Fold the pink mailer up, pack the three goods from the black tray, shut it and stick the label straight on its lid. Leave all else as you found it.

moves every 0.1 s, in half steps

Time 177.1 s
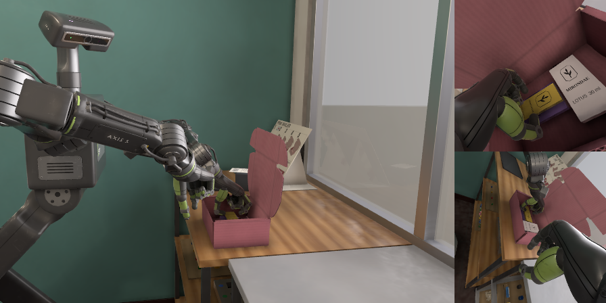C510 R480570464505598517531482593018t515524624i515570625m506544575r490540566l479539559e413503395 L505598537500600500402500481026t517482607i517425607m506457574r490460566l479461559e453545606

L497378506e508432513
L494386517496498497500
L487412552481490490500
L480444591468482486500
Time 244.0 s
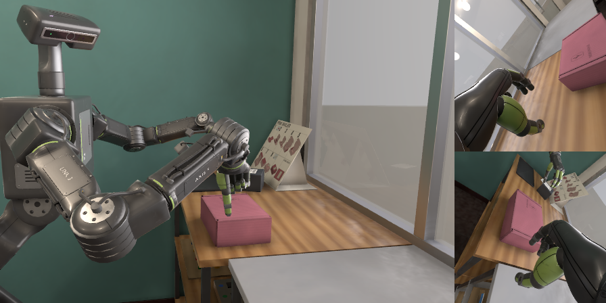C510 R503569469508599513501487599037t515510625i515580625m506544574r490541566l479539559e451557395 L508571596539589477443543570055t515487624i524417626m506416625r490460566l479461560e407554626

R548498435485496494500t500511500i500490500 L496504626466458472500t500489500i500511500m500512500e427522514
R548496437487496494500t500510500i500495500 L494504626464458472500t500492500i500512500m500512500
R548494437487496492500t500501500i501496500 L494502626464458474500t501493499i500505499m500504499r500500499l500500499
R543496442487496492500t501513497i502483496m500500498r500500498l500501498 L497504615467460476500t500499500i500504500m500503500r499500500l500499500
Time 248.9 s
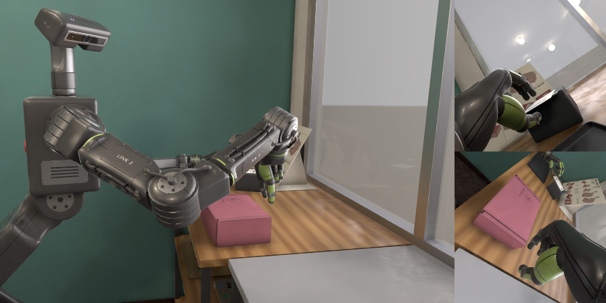C510 R527568487513599503479500598020t515522624i515571625m506544574r490540566l478539559e476551420 L505588655585550482451587510031t515476625i523430625m506430625r490460566l478461560e397577621

hold
hold
hold
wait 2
L496498503
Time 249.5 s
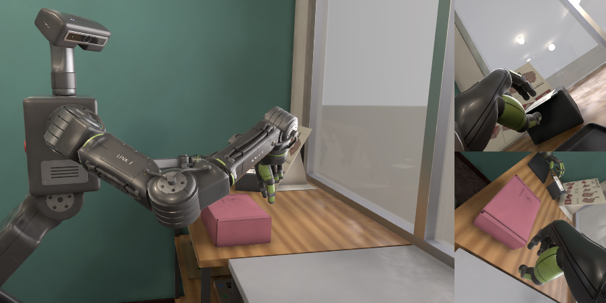C510 R527568487513599503479500598020t515522624i515571625m506544574r490540566l478539559e476551420 L506589655585550483451587510031t515476625i523430625m506430625r490460566l478461560e398577621

hold
hold
hold
Lt500493500i500505500m500504501
hold
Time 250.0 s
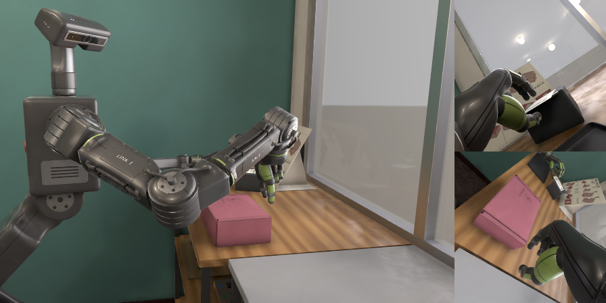C510 R527568487513599503479500598020t515522624i515571625m506544574r490540566l478539559e476551420 L505589655585550483451587510029t515475625i523431625m506430625r490460566l478461560e398577621

Li500505500m500505500
Lt500495500i500505500m500506500
Lt500495500i500505500m500506500
Lt500495500i500505500m500505500
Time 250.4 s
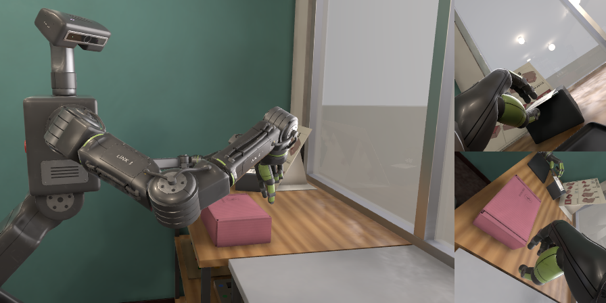C510 R527568487513599503479500598020t515522624i515571625m506544574r490540566l478539559e476551420 L505589655585550483451587510014t515467625i523438626m506438626r490460566l478461560e398577621

Lt500495500i500506500m500506500
Lt500495500i500505500m500506500
Lt500495500i500506500m500506500
Lt500495500i500506500m500506500
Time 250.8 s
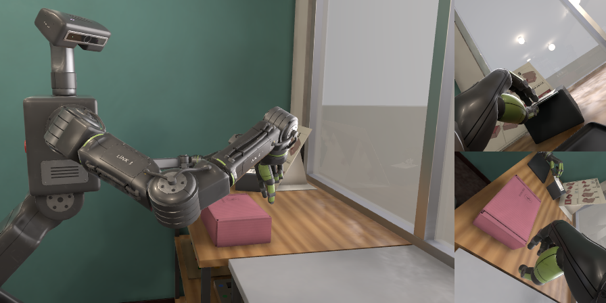C510 R527568487513599503479500598020t515522624i515571625m506544574r490540566l478539559e476551420 L505589655585550483451587510002t515461625i524444626m506444626r490460566l478461560e398577621

Lt500498499i500503499m500501499
Lt501490496i499503498m500504497r500500499l501500499
Lt502482492i498506496m500507495r500500497l501500497
Lt502478491i498510496m499510495
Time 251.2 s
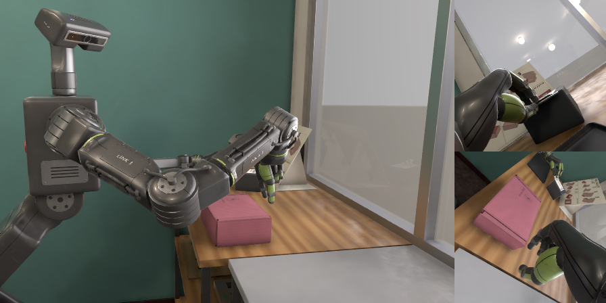C510 R527568487513599503479500598020t515522624i515571625m506544574r490540566l478539559e476551420 L506589655585550483451587510000t515458624i523446625m506446625r490460565l479461558e398577621

Lt502481492i498510496r500500497
L496490499r500500497l501500498
L494476499m500510495l501500498e485494510
L490458501r500500497l500500498e476492517
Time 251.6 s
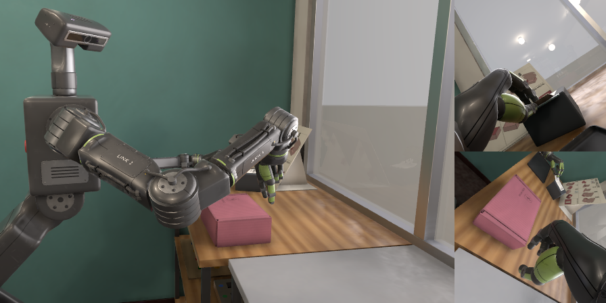C510 R527568487513599503479500598020t515522624i515571625m506544574r490540566l478539559e476551420 L506587655585550483451587510000t515457623i524446625m505446625r490460561l479461555e397576622

L486442502i498510496r500500497l500500498e474490518
L486432502e476486519
L490424501r500499498l500499498
L492422499
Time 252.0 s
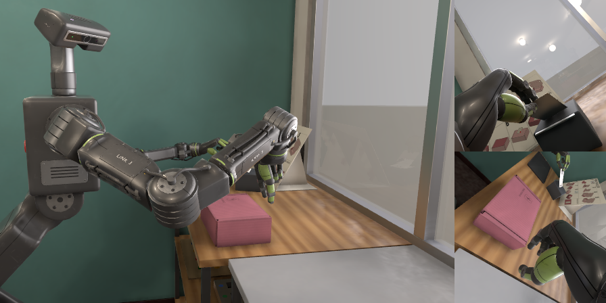C510 R527568487513599503479500598020t515522624i515571625m506544574r490540566l478539559e476551420 L503573656585550483451587510000t515457623i524446625m507446625r490460558l479460553e391573626

L490420501
L490438501r499499499l500499499
L494468499
hold
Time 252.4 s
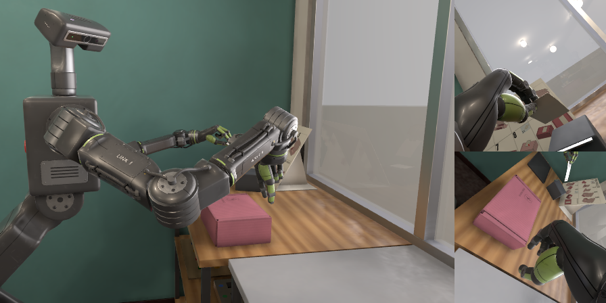C510 R527568487513599503479500598020t515522624i515571625m506544574r490540566l478539559e476551420 L502561656585550483451586510000t515457623i524446625m507446625r490459557l478459552e388569630

Lt503483493r500499499l500499499
hold
hold
L492496453500494500500e462512499
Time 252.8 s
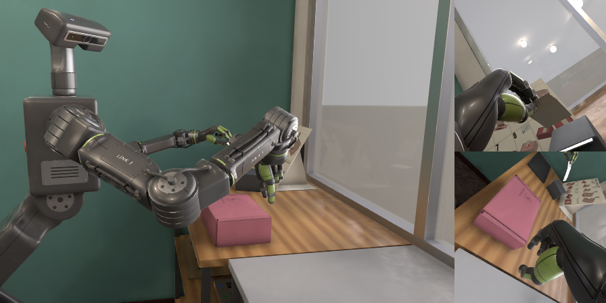C510 R527568487513599503479500598020t515522624i515571625m506544574r490540566l478539559e476551420 L502561656585550483451587510000t515457623i524446625m507447625r490458556l478458551e388569629

L486496407500488500500e425520498
L481494384502486498500e418508503
L480492376502486498500e427478516
L482492379500486498500
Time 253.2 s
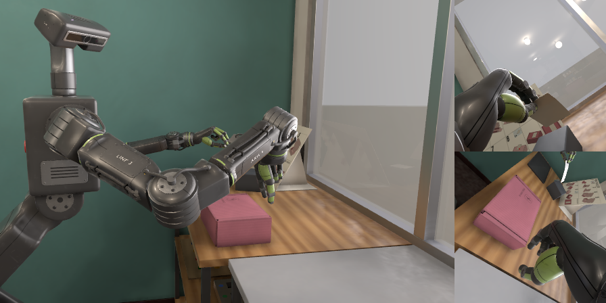C510 R527568487513599503479500598020t515522624i515571625m506544574r490540566l478539559e476551420 L498560633586550492450586506000t515457623i524446625m507447625r490458556l478458551e371569631

R500498498 L483492389500488498500
L482492395500488498500e494426533
L482496391498486498500e516468514
R498498498 L480500380498484500500e534504502
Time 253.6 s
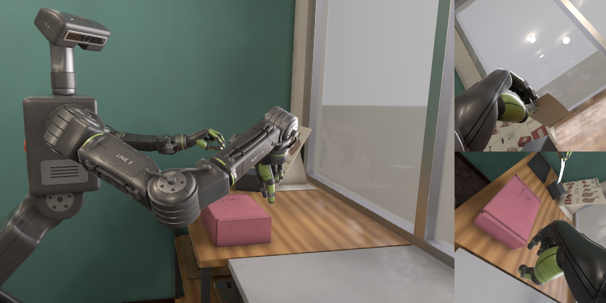C510 R527568486513599503479500598020t515522624i515571625m506544574r490540566l478539559e476551420 L494559609587549500451587500000t515457623i524446625m507447625r490458556l478458551e369555638

L480498376500484502500e551532489
L479496374502484502500
L482496375502484500500
R498498498 L484496375500486500500e592590431
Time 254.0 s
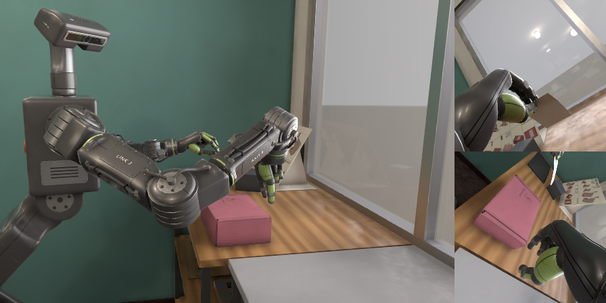C510 R527568486513599503479500598020t515522624i515571625m506544574r490540566l478539559e476551420 L489559586586550509451587495000t515457623i524447625m507447625r490458556l478458551e383566632

L486496375500486500500e597596409
L490496376500486500500
L502498377500488500500
L516502379500492500500
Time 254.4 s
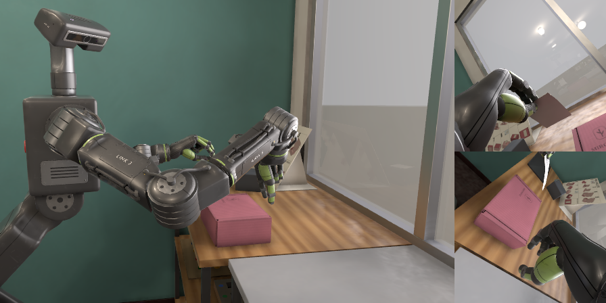C510 R527568486513599503479500598020t515522624i515571625m506544574r490540566l478539559e476551420 L487558555585550519451587489000t515457623i524447625m507447625r490458556l478458551e404585609

R498496500 L533504383500496500500e584524386
L543504385e579502397
L548506389e568494400
R496498501 L542504406e549492411
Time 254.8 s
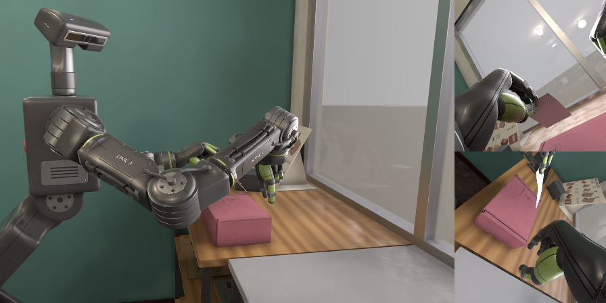C510 R527568486513599503479500598020t515522624i515571625m506544574r490540566l478539559e476551420 L496560529584550521451587488000t515457623i524447625m507447625r490458556l478458551e421587584

L521502447
hold
hold
hold
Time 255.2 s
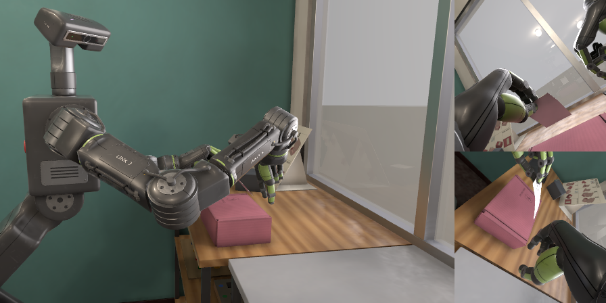C510 R527568485513599503479500598020t515522624i515571625m506544574r490540566l478539559e476551420 L499560522584550521451587488000t515457623i524447625m507447625r490458556l478458551e424587578

hold
L508518503502502500500
L515538506
L513540506500502500500
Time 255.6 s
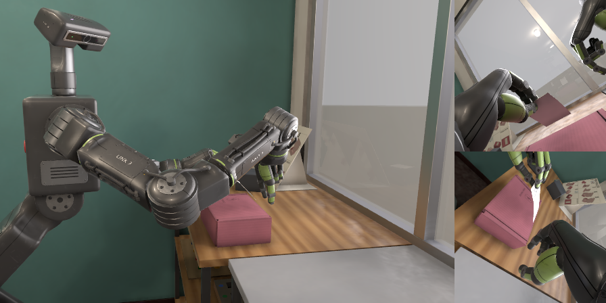C510 R527568485513599503479499598020t515522624i515571625m506544574r490540566l478539559e476551420 L501564523584550520451587489000t515457623i524447625m507447625r490458556l478458551e422587580

L507532505500502500500
L500524502
L494520499
L488520498
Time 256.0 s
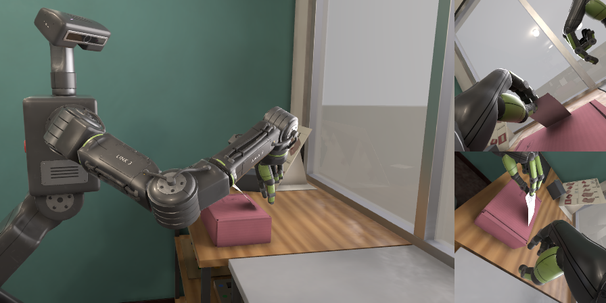C510 R527568486513599503479500598020t515522624i515571625m506544574r490540566l478539559e476551420 L502571523584550520451587490000t515457623i524447625m507447625r490458556l478458551e420589581

L481520496
L479522497
L481524496
L484526498e492506503
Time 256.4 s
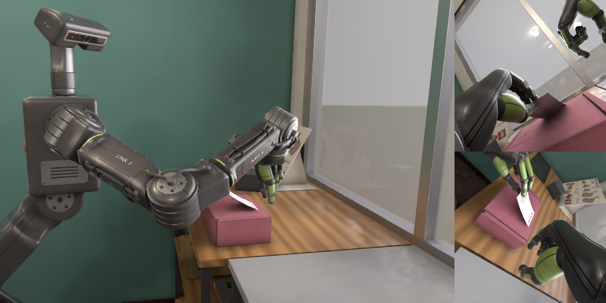C510 R527568486513599503479500598020t515522624i515571625m506544574r490540566l478539559e476551420 L498576522584550520451587490000t515457623i524447625m507447625r490458556l478458551e417591581

L486524500
L490522499
L492522499
L492520499
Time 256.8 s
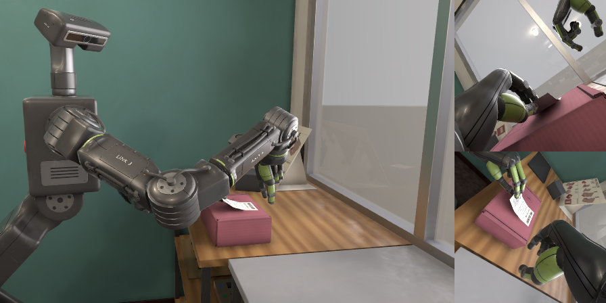C510 R527568486513599503479500598020t515522624i515571625m506544574r490540566l478539559e476551420 L496582522584550520451587490000t515457623i524447625m507447625r490458556l478458551e415593581

L492518499
L496510501
L498502500
hold
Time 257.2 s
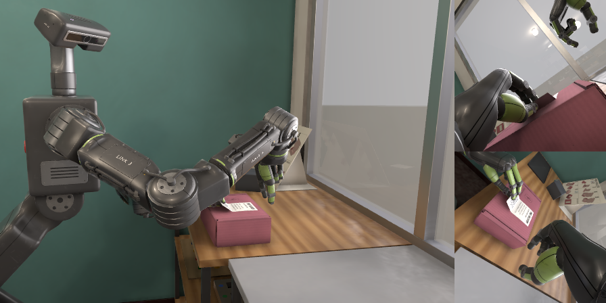C510 R527568486513599503479500598020t515522624i515571625m506544574r490540566l478539559e476551420 L495585522584550520451587490000t515457623i524447625m507447625r490458556l478458551e414593581

hold
R489508542
R479520583
R475524600
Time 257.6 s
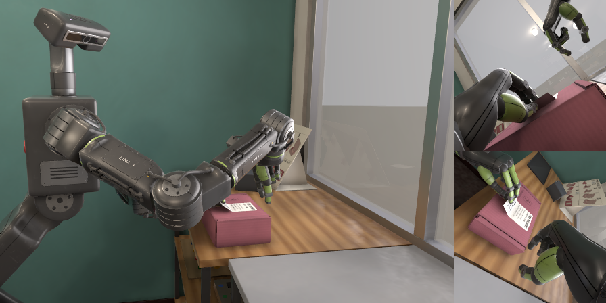C510 R526570492513599503479499598020t515522624i515571625m506544574r490540566l478539559e478553424 L495585521584550520451587490000t515457623i524447625m507447625r490458556l478458551e414593581

R475522600
R475522598
R474524594502500498500
R478526578
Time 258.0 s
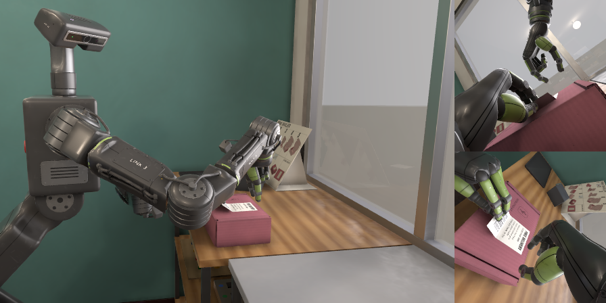C510 R520576516513599503479500598020t515522624i515571625m506544574r490540566l478539559e482558437 L495585521584550520451587490000t516457623i524446625m507447625r490458556l478458551e414593581

R483528557
R489526536
R491524521
R492522517
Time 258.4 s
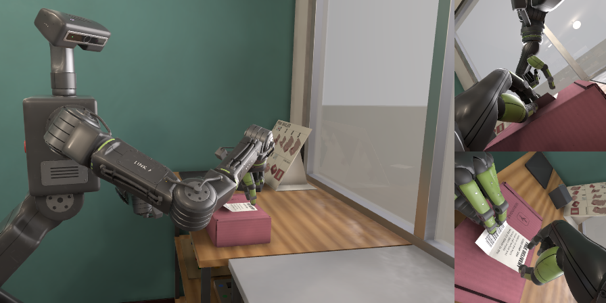C510 R518583525513599503479500598020t515522624i515571625m506544574r490540566l478539559e482561442 L495585521584550520451587490000t516457623i524446625m507447625r490458556l478458551e414593581

R492522515
R487512508
R480502499
R475502493
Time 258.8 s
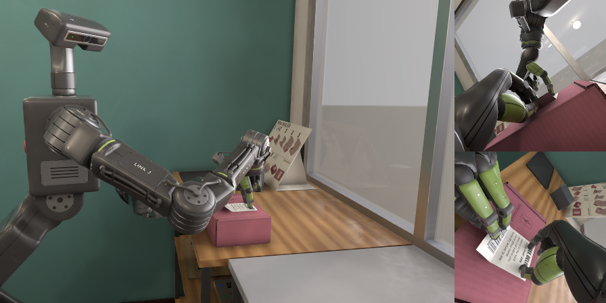C510 R516586527514599504479499598020t515522624i515571625m506544574r490540566l478539559e481563442 L495585521584550520451587490000t516457623i524446625m507447625r490458556l478458551e414593581

R475502493
R475502493i500501500
R475502493
R475502493
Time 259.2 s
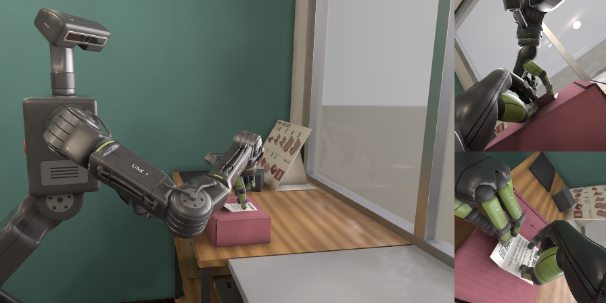C510 R511586525514599504479499598020t514522624i515572625m506544574r490540566l478539559e480564440 L495585521584550520451587490000t516457623i524446625m507447625r490458556l478458551e414593581

R477502495
R483502496
Rt501499501
Rt502499501 Lt502484493i497511495r500499499
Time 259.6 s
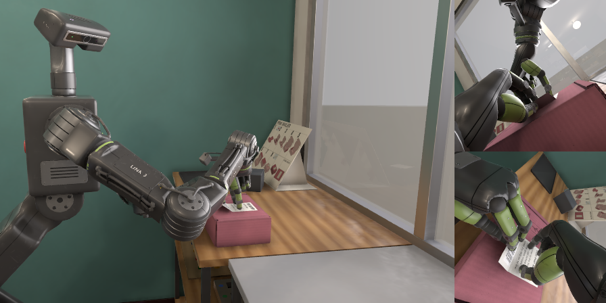C510 R508586525514599504479499598020t514523624i515572625m506544574r490540566l478539559e479565438 L495585521584550520451587490000t516457623i524447625m507447625r490458556l478458551e414593581

hold
Lt502488495i498508496m499507496r500499500
Ri500499500 L498496502t501496499i500503499m500502499r500500501
L498492502t500501500i501499500m500499500
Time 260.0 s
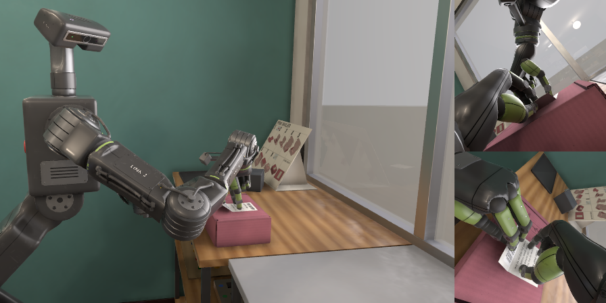C510 R508586525514599503479500598020t514523625i515572625m506544574r490540566l478539559e479565438 L495584521584550520451587490000t516457624i524446625m506447625r490457556l478458551e414593581

Rt503498500 Lt500503500i500496500m500497500r500501500
Lt500504500i500495500m500495500
hold
L496498501i500498500
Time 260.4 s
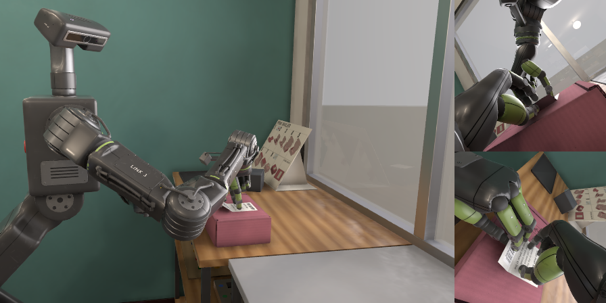C510 R508586525514599503479499598021t515522624i515572625m506544574r490540566l478539559e479565438 L496584522584550520451587490005t516462624i524442625m507442625r490458556l478458551e414593581

Rt503499500 Lt499501500
hold
L492496499t499509499i500494500m500494500r500501502l500501501
Ri500499501 L481496496t499511500i500494501r500501506l501502505
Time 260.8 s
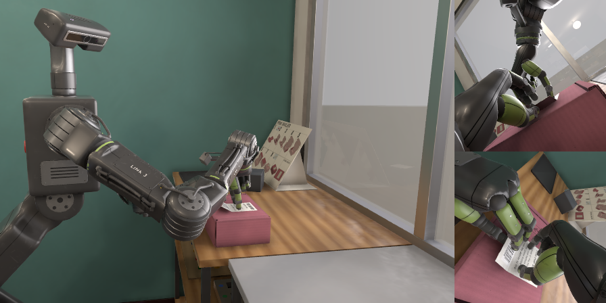C510 R508586525514599503479499598021t517522624i515571625m506544574r490540566l478539559e479565438 L495584521584550520451587490013t516467624i524439625m507439625r490459557l478459551e414593581

L473496495t499510500r500500505l500502504
Rt499499500 L471498494t499508500r500501504l501502504
Rt498500501i499501500 L471498492t498508501r500500502l500501504
L471498492t499508501r500500502l501500504
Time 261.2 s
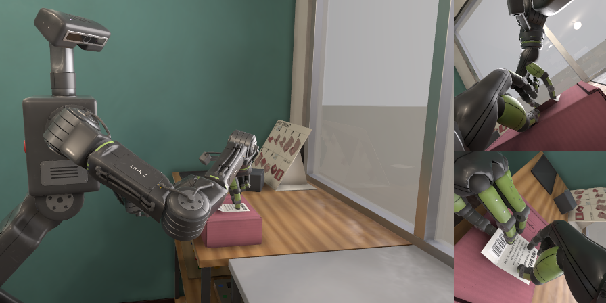C510 R508585525514599504479499598020t518522625i515570626m506544574r490540566l478539559e479565438 L489583520584550520451587489020t515470623i524435626m507435625r490459562l478461557e412595580

Rt497500500 L465490511r500500502e488500518
L455476544t499507501r500500502e480494551
R500504500500500500500t496498500 L458470576500502502500r500500502l500500501
Ri500500499 L468476595499504504500t497501500r500500502
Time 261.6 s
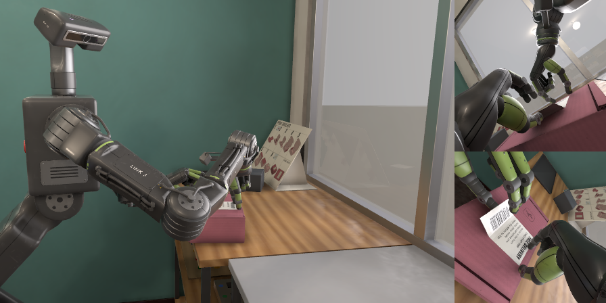C510 R508585525514599504479499598021t515522624i515572626m506544574r490540566l478539559e479565438 L482579531584551518450586490028t517478625i524435626m507435625r490459565l479461560e408594590

Rt499500500 L477484604499504504500t496498500
Rt501501500 L483490601499506504500t499495500
L485494599497506506500t501494500e449448602
L485494601497504506500
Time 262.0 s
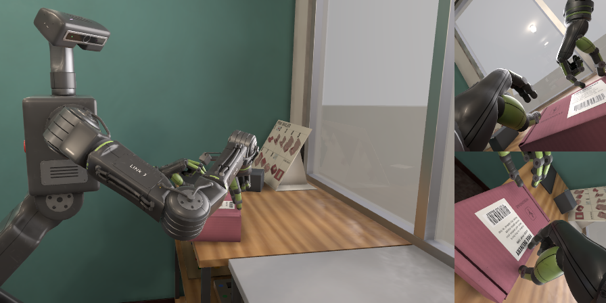C510 R508586525514599504479499598021t514521625i515572625m506544574r490540566l478539559e479565438 L479577551583554514446584491023t514474625i524435626m507435625r490459566l479461560e397585613

L488494578499504504500
L495496535
Ri501500501 L499496506
hold
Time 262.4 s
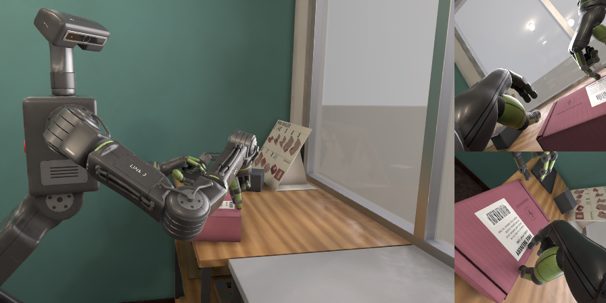C510 R508586525514599504479499598021t515521625i515572625m506544574r490540566l478539559e479565438 L478577561582556512445583492021t515471624i524435626m507435625r490459566l479461560e390578622

Rt501502500
Rt500501500
L498500500
Rt500499500 L498502500
Ri500501500
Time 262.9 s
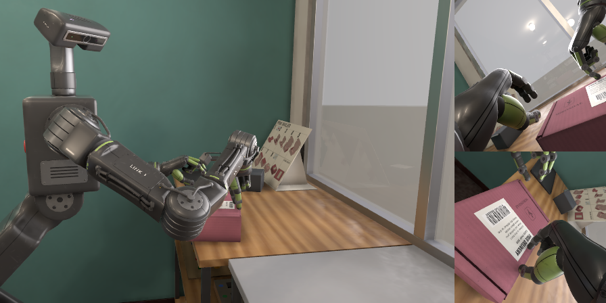C510 R508585525514599504479499598020t515523625i516571626m506544574r490540566l478539559e479565438 L478577561582556513445583491021t515471624i524435626m507435625r490459566l479461560e390579622

hold
hold
hold
R484488500498504500500t500497500i499503500 L495486535
R466474504498508500500 L491474572
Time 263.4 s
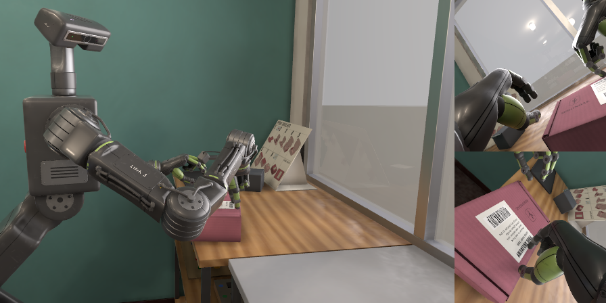C510 R506584525513599503481499598022t515521625i515573626m506544574r490540566l478539559e479565438 L478576566582556513445583492021t515471624i524435626m507435625r490459566l479461560e388577624

R443474512500514500500t500498500 L489470584
R421486516500520500500i500499500 L489470584
R412494518500522500500t500501500i500499500 L489470584
R414496517502520500500 L490472576
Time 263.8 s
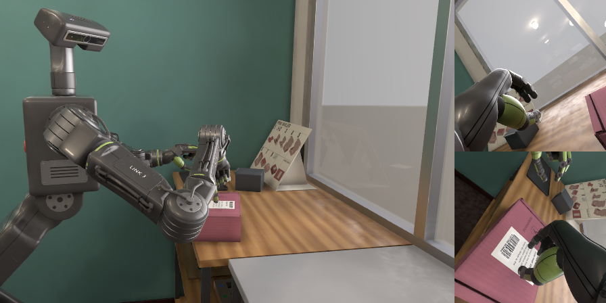C510 R490582529514599501496500600023t515520625i515573626m506544574r490540566l478539559e478566438 L476570585582556513445583492021t515471624i524435626m507435625r490459566l479461560e375561636

R429504513502518500500 L494482547
R447512509500514500500
R470518504
R494522499
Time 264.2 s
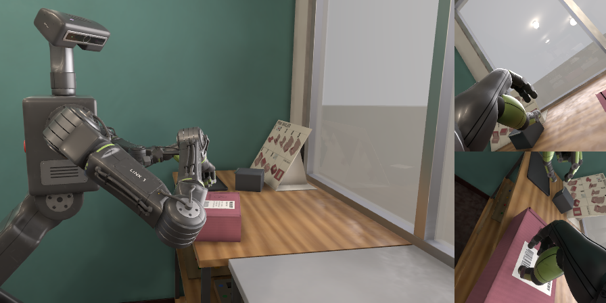C510 R480585531514599500504500600022t515521625i515573626m506544574r490540566l478539559e476570440 L476568589582556512445583492021t515471624i524435626m507435625r490459566l479461560e371556638

R514514498500500502500
R526504499
R534504500
R538504499
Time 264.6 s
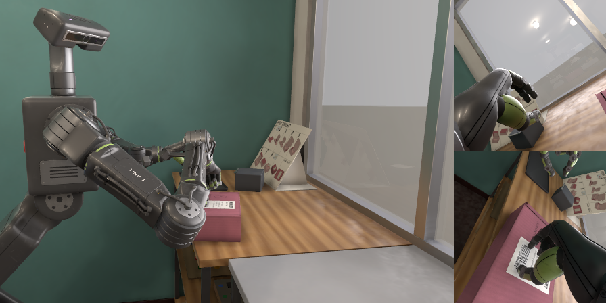C510 R484586531513599500504500600022t516521624i515573626m506544574r490540566l478539559e476570439 L475568589582556513445583492021t515471624i524435626m507435625r490459566l479461560e371556638

R540504497t498499500
R538504497
R538504497t497499500
R536504497
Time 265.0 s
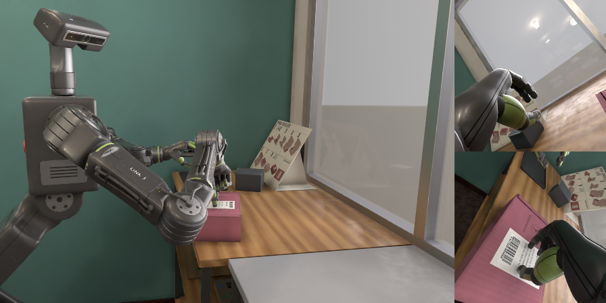C510 R493586531513599500504500600022t516521624i515573626m506544574r490540566l478539559e477568439 L476568589582556513445583492021t515471624i524435626m507435625r490459566l479461560e371556638

R522504497t497499500
hold
R504504497
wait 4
L502498498
hold
